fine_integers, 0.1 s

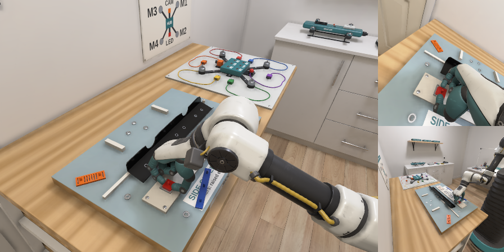R 485 -256 32, 3 16 -99, 99 -16 0, 9, tips 17 30 106, 18 63 108, 6 45 62, -10 43 56, -22 41 51. Base. Camera 337 51 459, 26 -75 -61, -93 -36 4
48462,-25555,3192,-23093,-19609,-1916,868,1695,3038,10647,1765,6300,10820,616,4512,6230,-995,4302,5590,-2178,4145,5110,0,0,0

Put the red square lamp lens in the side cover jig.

48601,-25585,3743,-23867,-20407,-1935,0,1784,3439,10445,1821,5674,10581,620,4433,6307,-1024,4243,5609,-2128,4100,5147,4,-6,1
